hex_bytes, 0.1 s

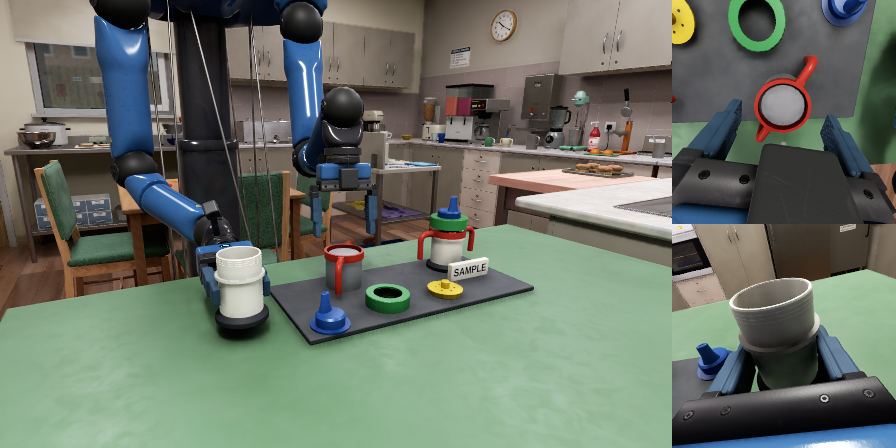R -144 254 575, 44 14 -89, -90 1 -45, 65. L 17 202 743, 3 99 -12, -97 0 -24, 94. Camera 326, 0 25 97, 100 -1 0

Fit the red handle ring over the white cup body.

7C080080980080080064C7F67FF85A800800800000
